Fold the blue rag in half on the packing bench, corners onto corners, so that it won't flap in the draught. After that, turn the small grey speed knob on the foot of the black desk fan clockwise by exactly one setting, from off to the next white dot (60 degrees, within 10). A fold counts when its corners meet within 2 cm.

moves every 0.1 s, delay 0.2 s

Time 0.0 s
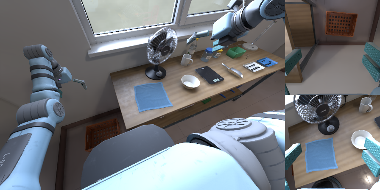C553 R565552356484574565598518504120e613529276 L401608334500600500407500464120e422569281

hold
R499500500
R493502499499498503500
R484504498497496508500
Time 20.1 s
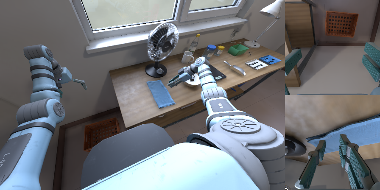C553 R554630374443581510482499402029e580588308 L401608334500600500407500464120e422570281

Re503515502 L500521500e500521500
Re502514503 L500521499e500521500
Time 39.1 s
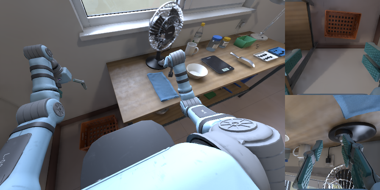C553 R547602389514567573402500518042e559602305 L401608334500600500407500464120e422569281

hold
hold
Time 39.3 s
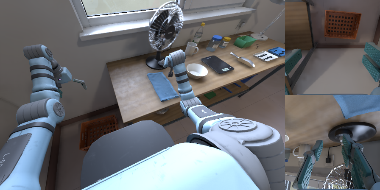C553 R547602389514567573402500518042e559602305 L401608334500600500407500464120e422569281

done
